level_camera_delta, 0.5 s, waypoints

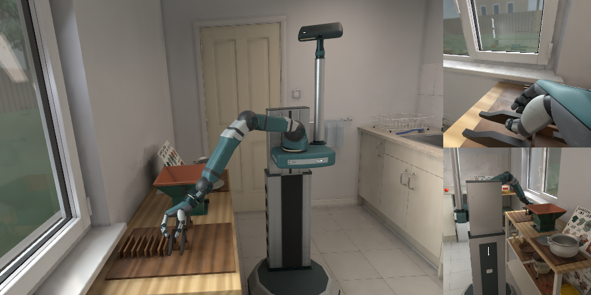R -229 569 976, -8 75 -65, -100 -7 5, 21, tips 15 29 124, 21 64 126, 4 64 125. Base. Camera 668, -1 23 97, 100 6 0

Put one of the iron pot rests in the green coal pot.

R500512500500500500491t500505500i500494500m500495500 B500500500
